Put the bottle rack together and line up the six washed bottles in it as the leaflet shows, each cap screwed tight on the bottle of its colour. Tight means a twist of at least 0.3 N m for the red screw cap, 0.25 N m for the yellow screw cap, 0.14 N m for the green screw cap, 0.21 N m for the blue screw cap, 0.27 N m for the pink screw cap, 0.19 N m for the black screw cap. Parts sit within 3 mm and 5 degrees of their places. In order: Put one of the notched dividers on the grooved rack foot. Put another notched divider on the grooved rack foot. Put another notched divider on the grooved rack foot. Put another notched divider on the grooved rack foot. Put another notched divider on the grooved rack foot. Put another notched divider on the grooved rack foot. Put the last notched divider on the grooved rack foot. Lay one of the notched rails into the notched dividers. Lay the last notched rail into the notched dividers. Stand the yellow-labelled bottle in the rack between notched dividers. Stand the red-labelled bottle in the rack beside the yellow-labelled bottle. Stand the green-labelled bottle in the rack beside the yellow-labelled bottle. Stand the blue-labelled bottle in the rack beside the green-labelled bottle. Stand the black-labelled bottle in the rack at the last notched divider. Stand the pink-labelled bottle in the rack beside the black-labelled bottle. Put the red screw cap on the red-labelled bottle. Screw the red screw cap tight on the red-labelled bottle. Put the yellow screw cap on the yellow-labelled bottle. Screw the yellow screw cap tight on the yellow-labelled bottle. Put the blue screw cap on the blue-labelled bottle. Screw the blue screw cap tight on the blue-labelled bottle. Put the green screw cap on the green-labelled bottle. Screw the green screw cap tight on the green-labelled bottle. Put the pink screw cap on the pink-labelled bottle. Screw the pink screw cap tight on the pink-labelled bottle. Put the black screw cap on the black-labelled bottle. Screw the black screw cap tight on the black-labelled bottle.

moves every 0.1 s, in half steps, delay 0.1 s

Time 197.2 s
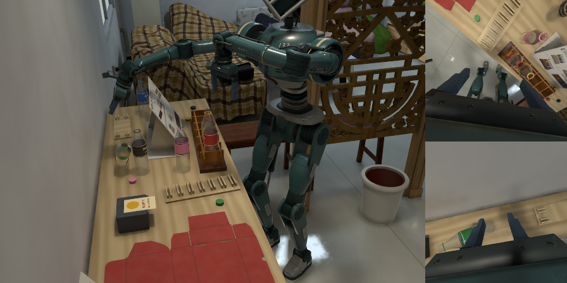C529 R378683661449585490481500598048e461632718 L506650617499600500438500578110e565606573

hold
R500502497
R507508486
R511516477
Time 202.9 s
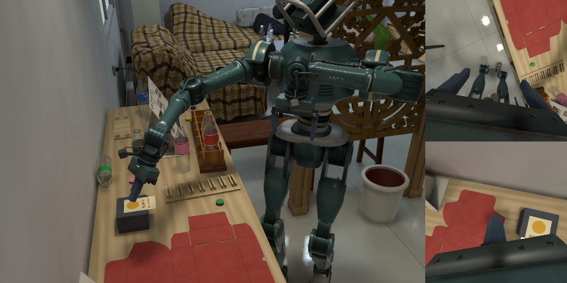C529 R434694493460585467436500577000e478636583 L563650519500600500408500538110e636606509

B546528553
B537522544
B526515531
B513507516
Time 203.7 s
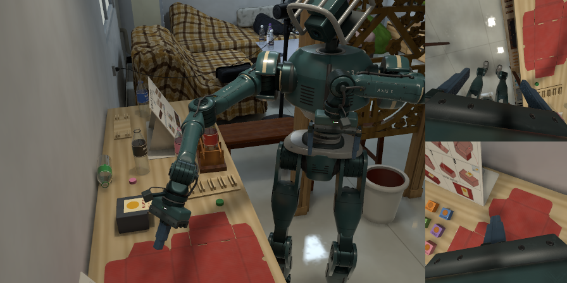C529 R456693452465585462426500568000e487636547 L580650496500600499403500525110e654606496

hold
hold
hold
R500502500 L500502500
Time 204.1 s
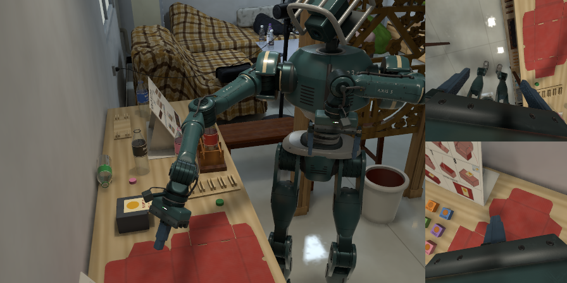C529 R456693452465585462426500568000e487636547 L580650496500600499403500525110e654606496

R500512500e500512500 L500512500e500512500
R500528500e500528500 L500528500e500528500
R500542500e500540500 L500542500e500542500
R500552500e502548499 L500552500e502548499
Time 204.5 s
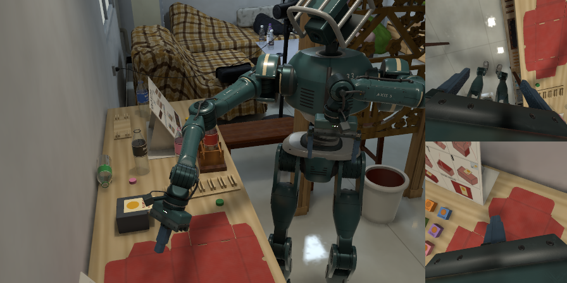C529 R456700452465585462426500568000e487641547 L580657496500600500403500525110e654611496

R500550500e502546499 L500552500e502546499
R500544500e502542499 L500544500e500542500
R500538500e500538500 L500538500e500540500
R500536500e500536500 L500536500e500536500
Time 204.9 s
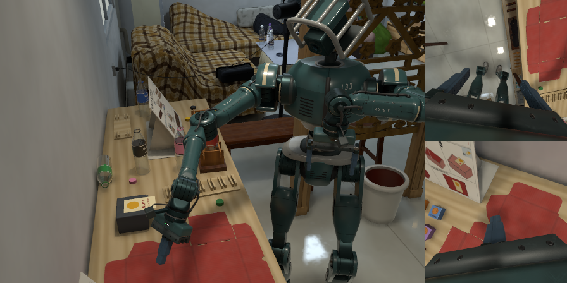C529 R456710452465585462426500568000e487651546 L580666496500600500403500525110e654621495

R500534500e500534500 L500534500e500534500
R500532500e500534500 L500532500e500532500
R500526500e500530500 L500526500e498530501
R500516500e497522500 L500514500e500522503
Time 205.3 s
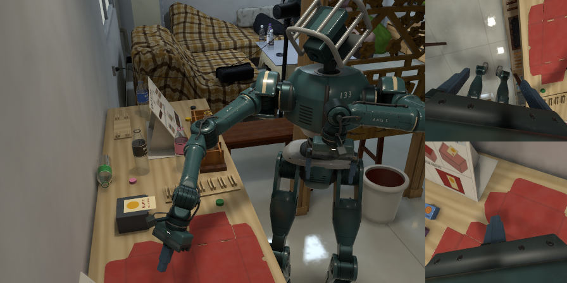C529 R456715452465585462426500568000e487658547 L580672496500600500403500525110e654628495

R500504500
hold
L500500500
hold
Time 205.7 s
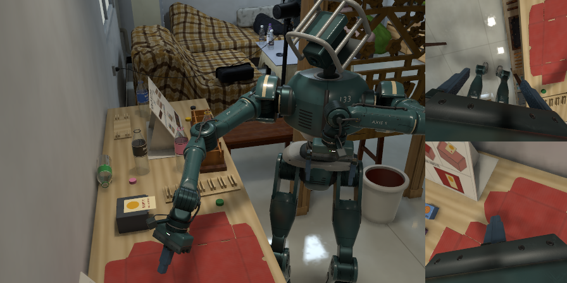C529 R456716452465585462426500568000e487659547 L580672496500600499403500525110e654629496

R498502501500500500540
R492496515500500500540
R481488533501500502540
R464480559507496505536
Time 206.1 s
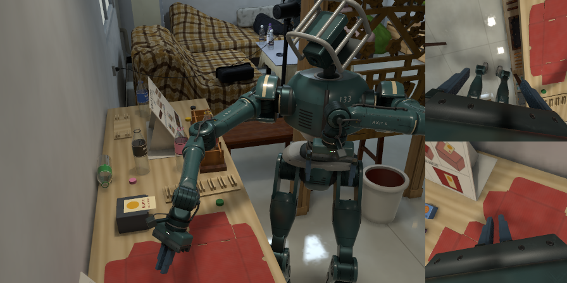C529 R453714457464585462426499567025e483658550 L580673496500600500403500525110e654629496

R451476580511492506500
R443478595516490510500
R442482601521488511500
R442488601523486511500
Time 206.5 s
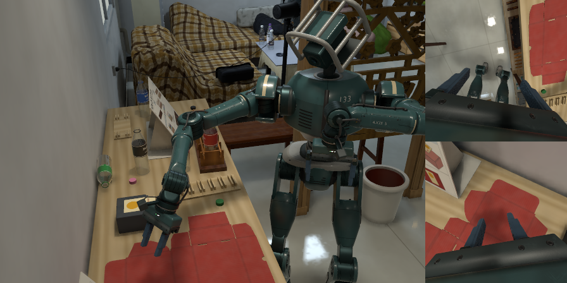C529 R442710477460587470422485560048e473654566 L580673496500600500403500525110e654629496

R441492602524486509500
R441496602524486509500
R441498602525486510500
R441500602525486510500
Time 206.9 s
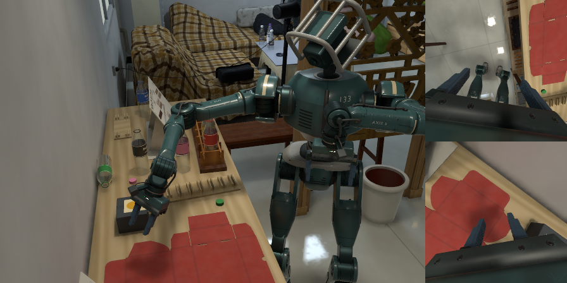C529 R430709498457588481418470548048e467652581 L580673496500600500403500525110e654629496

R441500602524486509500
R441500602524486506500
R441500602525488507500
R441498602525488507500
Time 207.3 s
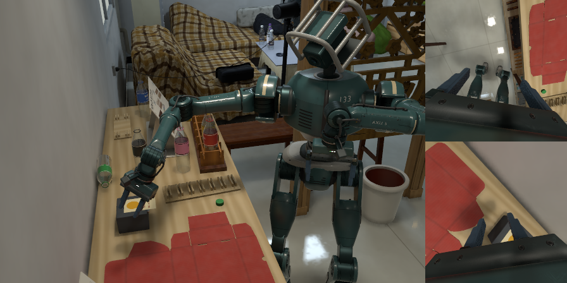C529 R418709520453588492416458533048e465651595 L580673496500600500403500525110e654629496

R442500604524486506500
R442500604525486505500
R444500603525488505500
R442498601525488505500
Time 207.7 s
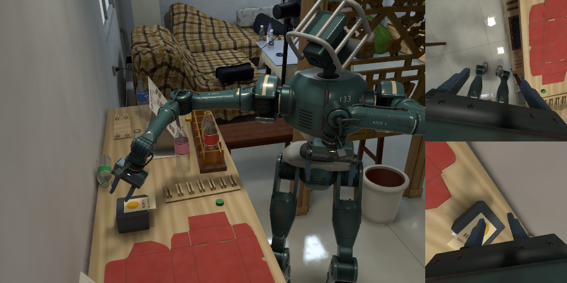C529 R407709539451587502415451519048e465650606 L580673496500600500403500525110e654629496

R441498602525486505500
R441498602525486502500
R444500603525488502500
R444500603525488502500
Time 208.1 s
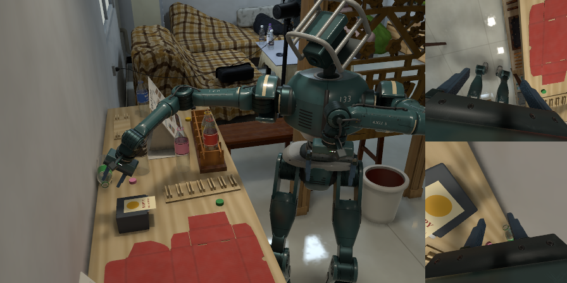C529 R395709561449585513415448501048e466650615 L580673496500600500403500525110e654629496

R442500604527488500500
R442506601526488499500
R445518598526488499500
R453542583521490500500
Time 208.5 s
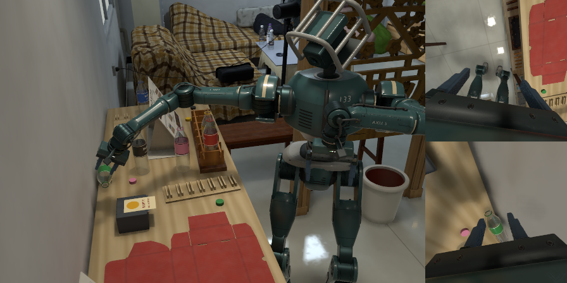C529 R383710583447582524415450483048e467649619 L580673496500600500403500525110e654629496

R463564564514492501500
R478564535508496501500
R492550512
R500528500
